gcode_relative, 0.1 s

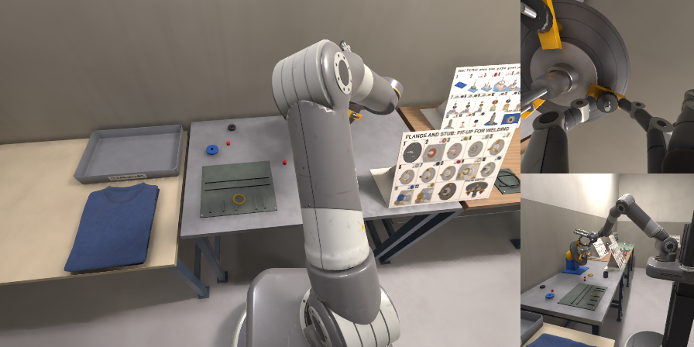R 823 -153 1171, 90 10 -42, 35 40 85, 37, tips 0 -31 176, 30 125 157, 0 29 178, -30 124 157. Base. Head 0 54. Camera 13 157 1694, 59 0 -81, 0 -100 0

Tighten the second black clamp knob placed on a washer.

G91 G1 X0.1 Y-0.2 Z0.9 A8.5 B1.2 C-4.0 S21.6
M100 (thumb) 0.0 9.1 -2.0
M100 (index) 0.0 -4.3 3.1
M100 (middle) 0.0 -13.3 -3.9
M100 (ring) 0.0 -4.4 3.7
